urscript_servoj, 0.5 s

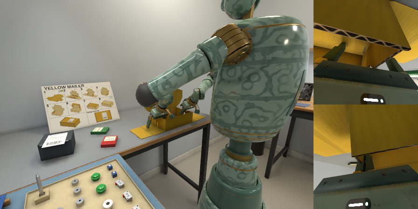R joints 64 27 -107 117 50 -114 150, 407 -112 47, 65 -13 -75, 20 98 0, 3. L joints 56 35 -87 104 53 -80 90, 463 117 18, 44 -9 -89, 20 98 0, 110. Torso joints 417. Base. Camera -108 780 374, 62 -74 -25, -77 -64 -1
servoj([1.1112, 0.4790, -1.8670, 2.0379, 0.8743, -1.9815, 2.6232]) # right
rq_move(248) # right
servoj([0.9805, 0.6030, -1.5213, 1.8073, 0.9317, -1.3921, 1.5623]) # left
rq_move(0) # left
set_torso([0.417])
set_base([0.000, 0.000, 0.0000])

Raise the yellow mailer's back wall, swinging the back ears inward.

servoj([1.1092, 0.4719, -1.8723, 2.0241, 0.8707, -1.9566, 2.6042]) # right
rq_move(255) # right
servoj([0.9581, 0.6151, -1.5251, 1.8149, 0.8703, -1.3589, 1.5717]) # left
rq_move(77) # left
set_base([0.000, 0.000, -0.0004])
